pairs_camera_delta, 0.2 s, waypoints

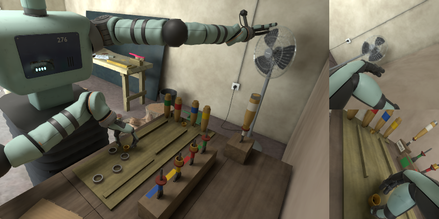R -146 132 705, -4 88 47, 100 3 3, 36, tips 12 15 105, 20 64 106, 5 63 105. L 472 -366 827, 96 -14 -24, -21 17 -96, 81, tips 13 10 103, 20 -89 104, 5 -89 105. Base. Camera 491, 5 -87 -48

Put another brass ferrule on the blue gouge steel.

R: grip=-1 thumb thumb_x=+0 thumb_y=+0 thumb_z=+0 index index_x=+0 index_y=+0 index_z=+0 middle middle_x=+0 middle_y=+0 middle_z=+0 | L: position x=+0 y=+3 z=+7 rotation rx=+14.5 ry=+9.3 rz=+5.4 thumb thumb_x=+0 thumb_y=+0 thumb_z=+0 index index_x=+0 index_y=+0 index_z=+0 middle middle_x=+0 middle_y=+0 middle_z=+0 | base forward=+0 left=+0 turn_left=+0.0
